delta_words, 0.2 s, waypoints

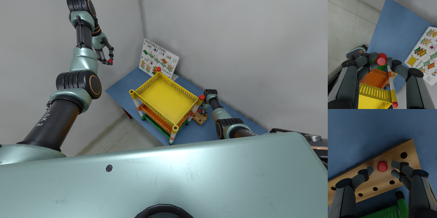R 312 846 418, 0 100 0, 35 0 -94, 39, tips 0 -29 145, 12 27 147, -12 28 147. L -312 436 534, 0 100 0, 34 0 94, 16, tips 0 17 144, 12 -17 146, -12 -16 145. Base. Camera 901, 0 89 45, 100 0 0

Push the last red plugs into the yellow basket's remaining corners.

R left 1 down 15 away 1 ccw 1 close 22t500513499i500489499m500488500 L near 1 cw 1 close 14t500473487i500526487m500524488 B501500500
